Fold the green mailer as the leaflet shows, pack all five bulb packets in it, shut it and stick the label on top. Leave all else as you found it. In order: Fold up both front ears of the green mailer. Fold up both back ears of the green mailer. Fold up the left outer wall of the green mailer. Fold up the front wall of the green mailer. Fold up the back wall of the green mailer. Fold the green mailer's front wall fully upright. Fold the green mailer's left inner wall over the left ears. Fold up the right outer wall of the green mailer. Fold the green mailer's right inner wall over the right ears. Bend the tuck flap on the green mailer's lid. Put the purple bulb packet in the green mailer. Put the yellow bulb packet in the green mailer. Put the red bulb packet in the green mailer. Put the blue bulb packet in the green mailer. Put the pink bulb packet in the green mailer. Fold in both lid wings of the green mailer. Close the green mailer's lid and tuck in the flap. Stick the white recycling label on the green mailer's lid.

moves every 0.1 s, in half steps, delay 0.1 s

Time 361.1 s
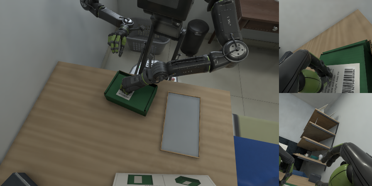C563 R472654385487541410469412465041t515519624i524575625m506575625r490540566l478540559e425650481 L486678343478598497597522510000t515453623i524447626m507449624r490457556l478458551e593621353

R500498500
hold
L502520505
L504516506
L504514504
L504512506
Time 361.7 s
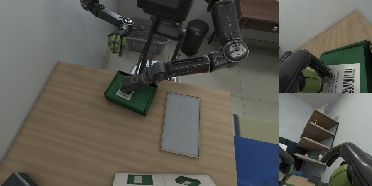C563 R472654384487541410469412465041t515519624i524575625m506575625r490540566l478540559e425650481 L486678343478598498597522510000t515453622i524447626m507449624r490457556l478458551e593621353

hold
L504510506
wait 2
L509500518
L514492531
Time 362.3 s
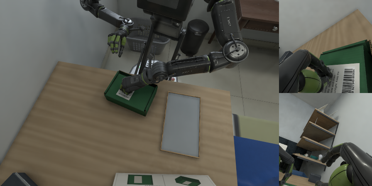C563 R472654384487541410469412465041t515519624i524575625m506575625r490540566l478540559e425650481 L486678343479598498597521510000t515453623i524447626m507449624r490457556l478458551e593621353

L514496534501500498500
L514504531
L510514521
L505520507
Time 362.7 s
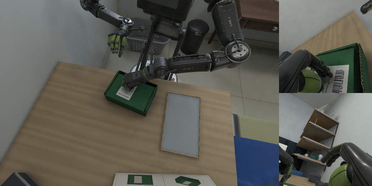C563 R472654384487541410469412465041t515519624i524575625m506575625r490540566l478540559e425650482 L489678349480598498597520510000t516453623i524447626m507449624r490457556l478458551e596622354

L503522504
hold
hold
L504518502
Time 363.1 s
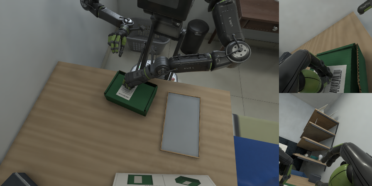C563 R472654384487541410469412465041t515519624i524575625m506575625r490540566l478540559e425650481 L489678350479598498597521509000t516453622i524447626m507449624r490457556l478458551e597622354

L504516502
L504514502
L505512503
L505510503
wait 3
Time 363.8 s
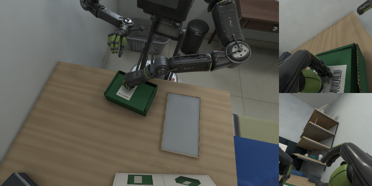C563 R472654384487541410469412465041t515519624i524575625m506575625r490540566l478540559e425650481 L489678350479598498597521509000t516453622i524447626m507449624r490457556l478458551e597622354

L507492513
L514490525499500497500
L514496529
L513510527
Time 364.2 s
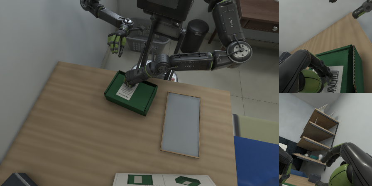C563 R472654384487541410469412465041t515519624i524575625m506575625r490540566l478540559e425650481 L491678353480598498598520509000t516453623i524447626m507449624r490457556l478458551e598622354

L508516515
L504520506
L503522504
hold
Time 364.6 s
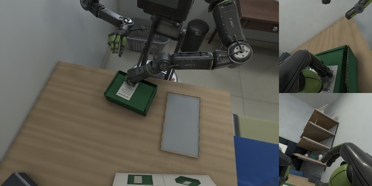C563 R472654384487541410469412465041t515519624i524575625m506575625r490540566l478540559e425650481 L492679355479598497597521509000t516452622i524447626m507449624r490457556l478458551e600624355

hold
L503518504
L503516504
L504514504
L504512504
L504510504
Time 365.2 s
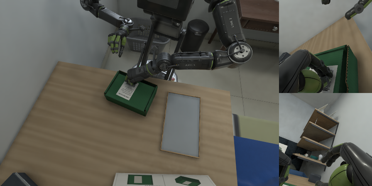C563 R472654384487541410469412465041t515519624i524575625m506575625r490540566l478540559e425650481 L492679355479598497597521509000t516452622i524447626m507449624r490457556l478458551e600624355

hold
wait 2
L501476503
L504456504503500499500
L514442498t500494497i499506497m499503498r500501502l500501501
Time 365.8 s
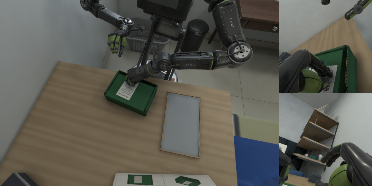C563 R472654384487541410469412465041t515519624i524575625m506575625r490540566l478540559e425650481 L492676355480598498598520509000t516453623i524447626m506449624r490457556l478458551e601622355

L532448494t500504500i500500499m500497500r501504504l500501503
L555454487t499515502i501491500m500489501r500502508l501503506
L573462483t499511502i500494500m500492501r500501507l501502507
L584466479t499518501i500486500m500485501r500500505l501501505
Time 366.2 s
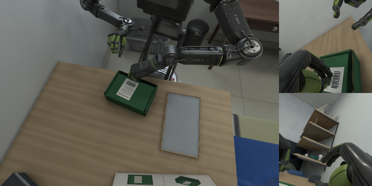C563 R472654384487541410468412465041t515519624i524575625m506575625r490540566l478540559e425650482 L498667354480598498597520510000t516457623i524445625m506446624r490460560l478460554e607617355

L584466479t500506500i499495500m500495500
L583468481501500498500t500514500i500486500m500487500r500500501
L581468480t500504500i500496500m500496500r500500501l500500501
L581468480t500515500i500486500m500486500
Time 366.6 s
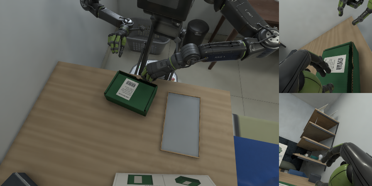C563 R472654384487541410469412465041t515519624i524575625m506575625r490540566l478540559e425650482 L516660349480598498597520510023t515472624i524434625m506434625r490460565l479461559e624611361

L576470482
L547480490
L517492497
hold
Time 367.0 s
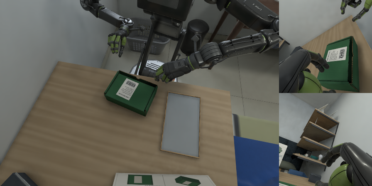C563 R472654384487541410469412465041t515519624i524575625m506575625r490540566l478540559e425650481 L531654346480598498597520510050t515486624i524420625m506420625r490460566l479461560e636607369

hold
hold
hold
hold
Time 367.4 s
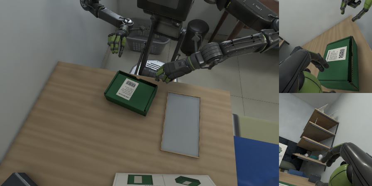C563 R472654384487541410469412465041t515519624i524575625m506575625r490540566l478540559e425650481 L531654346480598498598520510052t515487624i524420625m506420625r490460566l479461560e636607369

hold
hold
hold
hold
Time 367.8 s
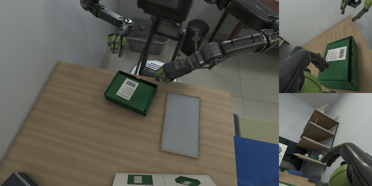C563 R472654384487541410469412465041t515519624i524575625m506575625r490540566l478540559e425650481 L531654346480598498598520510052t515487624i524420625m506420625r490460566l479461560e636607369

hold
hold
hold
hold
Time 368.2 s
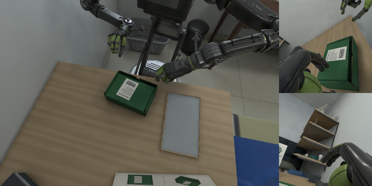C563 R472654384487541410469412465041t515519624i524575625m506575625r490540566l478540559e425650481 L531654346480598498598520510052t515487624i524420625m506420625r490460566l479461560e636607369

done
